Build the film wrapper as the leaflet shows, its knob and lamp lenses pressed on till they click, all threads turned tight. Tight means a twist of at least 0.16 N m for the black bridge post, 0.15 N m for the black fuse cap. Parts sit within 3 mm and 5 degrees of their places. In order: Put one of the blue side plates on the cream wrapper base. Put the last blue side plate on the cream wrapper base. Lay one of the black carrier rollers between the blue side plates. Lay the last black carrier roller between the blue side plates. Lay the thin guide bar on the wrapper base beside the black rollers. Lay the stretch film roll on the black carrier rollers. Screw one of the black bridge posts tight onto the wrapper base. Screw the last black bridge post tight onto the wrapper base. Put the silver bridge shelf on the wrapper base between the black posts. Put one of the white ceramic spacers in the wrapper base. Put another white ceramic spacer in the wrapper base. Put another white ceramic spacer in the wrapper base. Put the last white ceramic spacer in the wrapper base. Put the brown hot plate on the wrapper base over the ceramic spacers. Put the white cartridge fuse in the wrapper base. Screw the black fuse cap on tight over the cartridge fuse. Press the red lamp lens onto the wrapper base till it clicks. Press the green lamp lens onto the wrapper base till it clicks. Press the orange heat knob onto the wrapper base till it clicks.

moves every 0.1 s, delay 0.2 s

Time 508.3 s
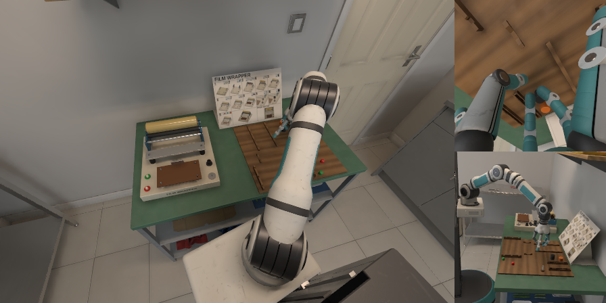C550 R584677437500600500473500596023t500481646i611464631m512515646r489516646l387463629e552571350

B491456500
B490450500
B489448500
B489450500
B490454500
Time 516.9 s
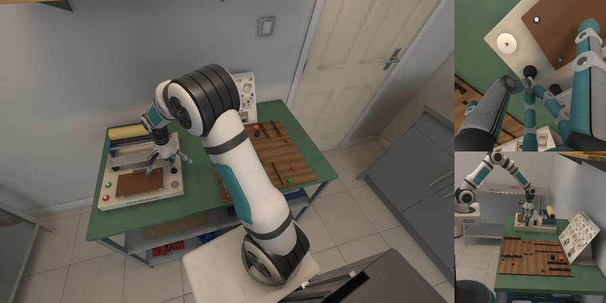C550 R435674378500600500477500597005t500490646i600468640m507509647r493509647l400468640e490549320

hold
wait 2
R501500499
R501502500501500501500
R501504500
R501504500
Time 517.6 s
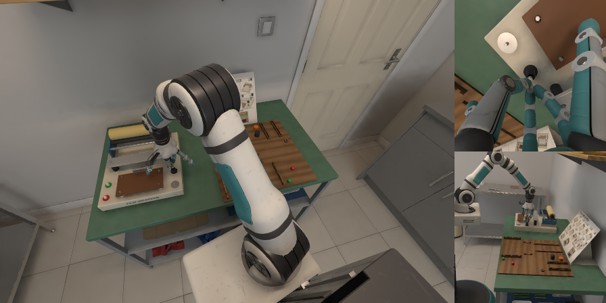C550 R435674378500600500477500597005t500490646i600468640m507509647r493509647l400468640e490549320

R501504499
R501504499
R502504500
R502504500
R501504500
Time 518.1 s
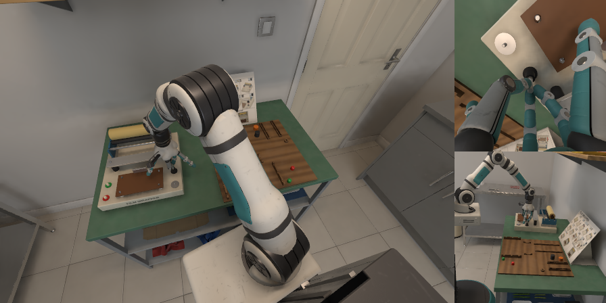C550 R435677378499600500477499597005t500490646i600468640m507509647r493509647l400468640e489550320

R501504499
R501503500
R501503500t500507496m495494495
R501503500
R501504499
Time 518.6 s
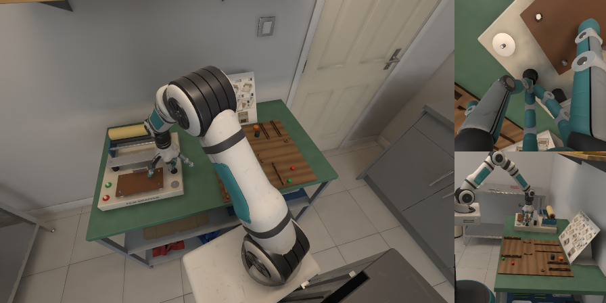C550 R435680378499600500477499597005t500490646i600468640m507509647r493509647l400468640e489551321

R502503499
hold
hold
hold
Rt500504498m498497498r503497498
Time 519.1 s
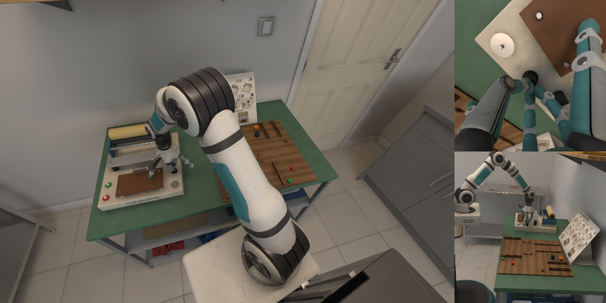C550 R435682378499600501477499597005t500490646i600468640m506509646r493509646l400468640e488551322

R501499500t500499500m500499500r500499500
Rm500501500r500501500
Rm500501500r499501500
R501499499t500500499m500501500
Rt500499500m501501500r499501500
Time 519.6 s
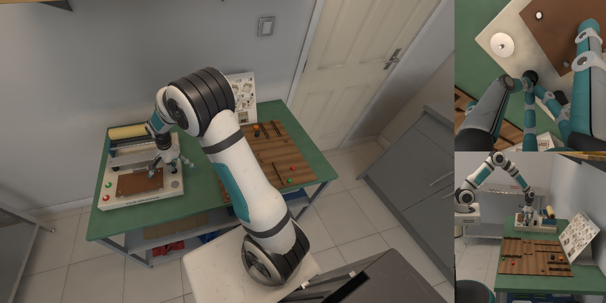C550 R435681379499600500477499597008t500488647i600468640m507510646r493509647l400468640e488551322

Rt500494500i501500499m503504500r497505500l499500499
Rt500493500i507498495m504505500r496506500l494498495
Rt500495500i508498494m503504500r497505500l495498496
Ri508497494r499502500l488496490
Rl490497492
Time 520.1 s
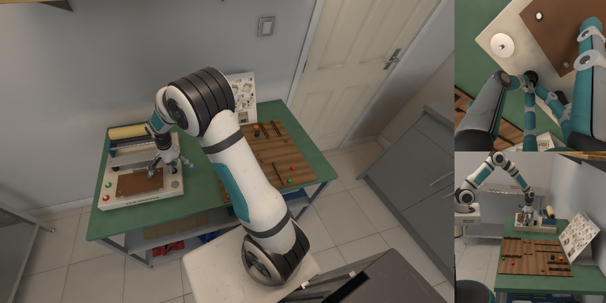C550 R435681378499600500477499597019t500482646i603467638m510514646r489514647l400468640e488551322

Ri504499496
Ri505499495
Ri504499496l496499497
Rl496499496
Rl496499496
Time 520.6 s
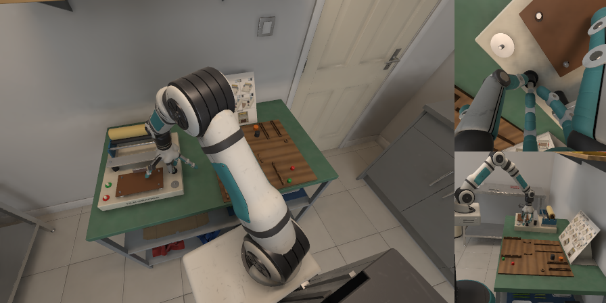C550 R435681378499600500477499597022t500481646i611464631m511515646r489515647l392465633e488551322

R501497500l497499497
R502488500
R502478500
R504471501
R507470503
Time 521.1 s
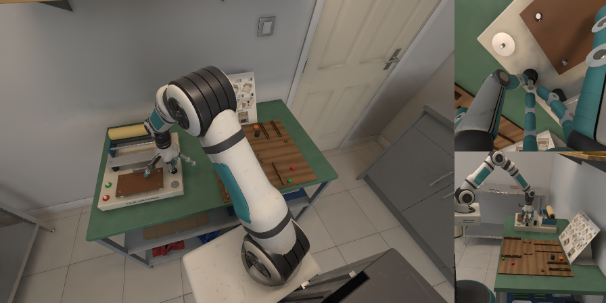C550 R435678378499600500477499597022t500481646i612464629m511515646r489515647l387464629e489551321

R513472507
R519478511
R521487513
R518495511
R511499506
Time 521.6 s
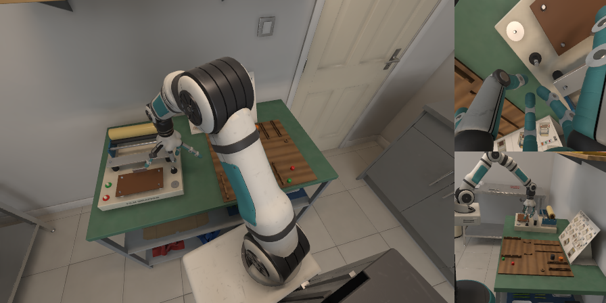C550 R441665382499600501477499597022t500481646i612464629m511515646r489515647l387464629e495545317

hold
hold
hold
Rt500496502i499500501m502503502r498503502l501500501
Rt500479506i493502506m512517506r488517506l507502506
Rt500454506i483505512m527537506r473537506l517505512
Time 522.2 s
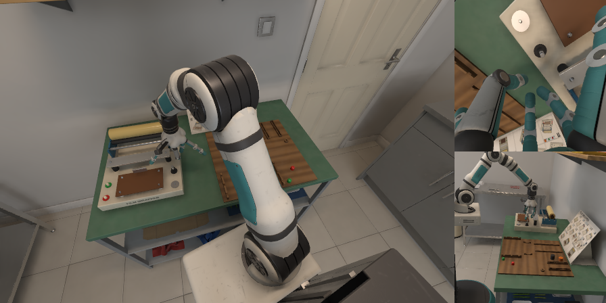C550 R445665384499600500477499597022t500481646i612464629m511515646r489515647l387464629e497544318

Rt500441500i477507515m535549500r465549500l523507515
Rt500452494i480506511m530542494r470542494l520506511
Rt500473493
Rt500489496l506502503
Ri498501501
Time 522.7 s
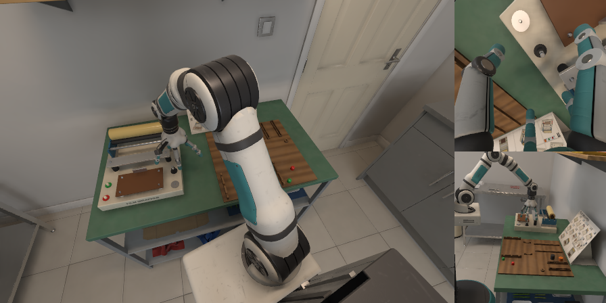C550 R445665384499600501477499597139t500421651i591470644m545562651r455562651l409470644e497544318

hold
hold
R509499504500495500500t500509500i496502501m498497500r501497500l504501500
R516499509500491500500t500512500i492503500m496494500r504494500l507502500
R521499512500489500500t500511500i490503500m494492500r505492500l509503500
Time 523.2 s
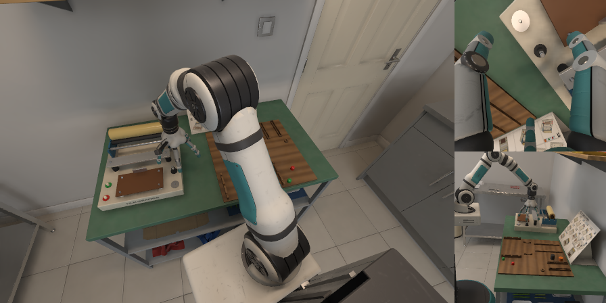C550 R445665384499600501477499597158t500409646i586472646m552573646r448573647l414472647e497544318

R522499513500488500500t500508500i490503500m494491500r506492500l509503500
R521499513500488500500t500506500i490503500m494491500r506492500l509503500
R521499513500488500500t500505500i490503500m494491500r506492500l510503500
R521499512501488500500t500505500i489503500m494491500r506492500l510504500
R522499512501489500500t500505500i489503500m494491500r506492500l510504500
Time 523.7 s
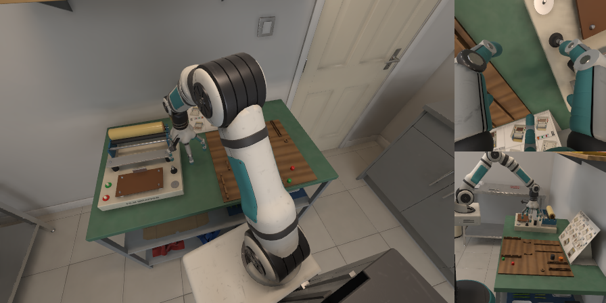C550 R454665391499600500459500591135t500425647i572477647m544561647r455562647l427476647e501544320

R522499512500489499500t500506500i489504500m493491500r506492500l510504500
R521499513500488499500t500507500i489504500m493491500r506491500l510503500
R521500513500488500500t500508500i489504500m493491500r506491500l511503500
R521499512500488500500t500508500i489504500m493491500r507491500l511503500
R522499512500488500500t500509500i489504500m493491500r507491500l511504500
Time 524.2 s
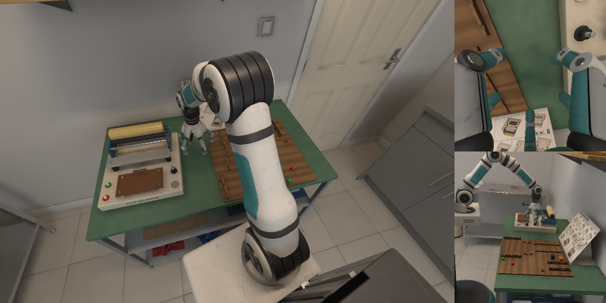C550 R465665398500600500440500580108t500434647i555482647m535547647r464549647l442482647e504545323

R522499513501489500500t500508500i489504500m493490500r507491500l511504500
R521499513500489500500t500509500i489503500m493490500r507491500l511504500
R521499512500488500500t500510500i489503500m493490500r507490500l511503500
R521499512500488500500t500511500i489503500m493491500r507490500l511503500
R521499513501488500500t500511500i495502500m497495500r504495500l506502500
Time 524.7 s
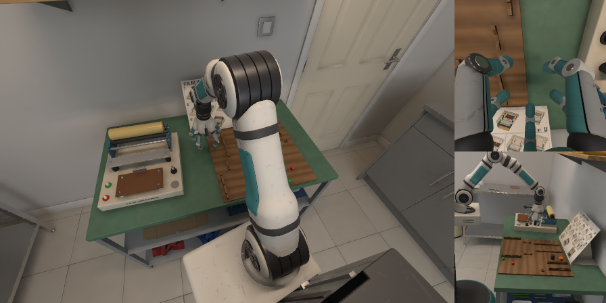C550 R476665405500600500424499565076t500447647i539488647m524534647r474536647l459487647e508545326

R521499513501489500500t500511500i496502500m497496500r504495500l506502500
R521499512500489500500t500511500
R521499512500488499500t500506500
R521499513500488499500t500502499i498500499m499499499r502497499l503501499
R521499512500488500500t500503500i499500500r501499500l501500500
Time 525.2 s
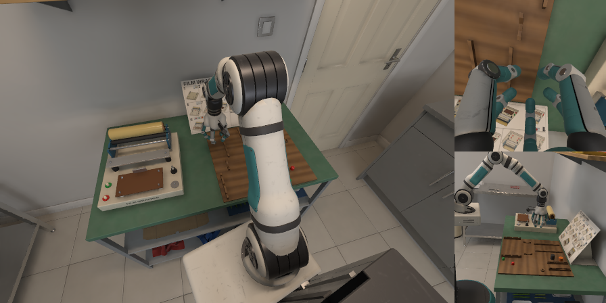C550 R486665412499600500412499547049t500465647i530491647m518525647r481526647l470490647e512547329

R521499512500489500500r500499500
R521500512501489500500t500502500m500501500
R521500512501488500500
R520500512500488500500
R520501512500488500500
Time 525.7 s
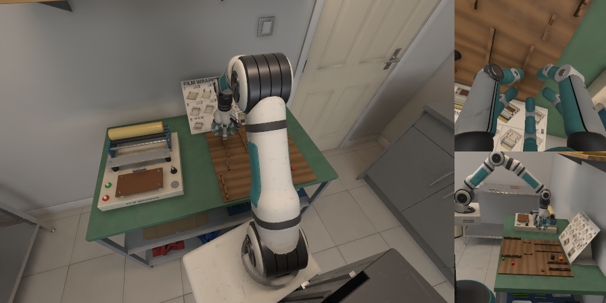C550 R497665418500600500404500526043t500470647i528491647m517524646r482524647l471490647e516549333

R520502512500488500500
R521502512500489500500
R520503512501489500500
R520504512501488500500
R519504511500488499500
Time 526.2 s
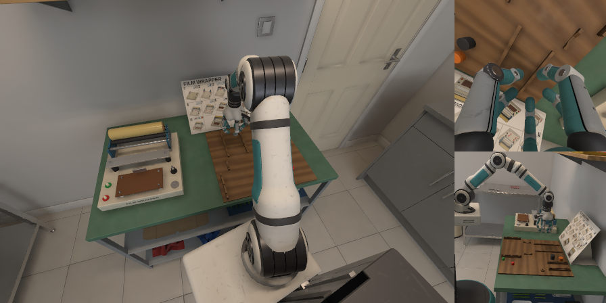C550 R508666425499600500400499504044t500470647i528491647m517524646r482524647l471490647e520552338

R520505511500488499500
R519505511501488500500
R519506511501489500500
R519507511500489500500
R519508511500488500500
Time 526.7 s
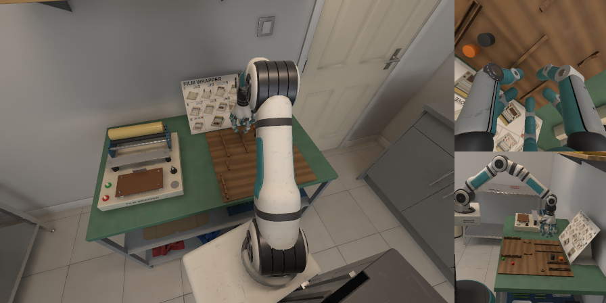C550 R518669432500600500402500482044t500470647i528491647m517524646r482524647l471490647e523557343

R519508511500488500500
R518508511501488500500
R518509511501489500500
R518510511500489500500
R518510510500488500500
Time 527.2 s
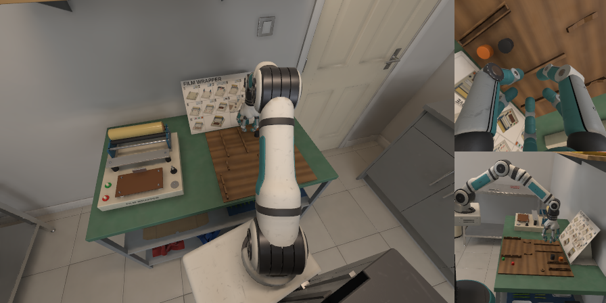C550 R528673438500600500408500461044t500470647i528491647m517524646r482524647l471490647e528563348

R518510510501488500500
R518509510501488499500
R518510510500489499500
R516509510500490500500
R514507508501491500500
